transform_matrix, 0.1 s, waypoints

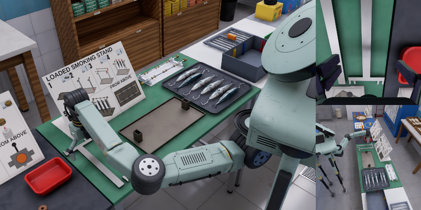R 785 188 60, 0 0 -100, 26 96 0, 120. Base. Camera 100 786 947, 41 -67 -61, -86 -50 -2
matrix: -0.965 0.264 0.001 0.785 0.264 0.965 -0.003 0.188 -0.002 -0.003 -1.000 0.060; gripper: 0.120
base: 0.000 0.000 0.000

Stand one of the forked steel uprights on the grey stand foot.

matrix: -0.964 0.264 0.002 0.786 0.264 0.964 -0.003 0.187 -0.003 -0.003 -1.000 0.060; gripper: 0.080
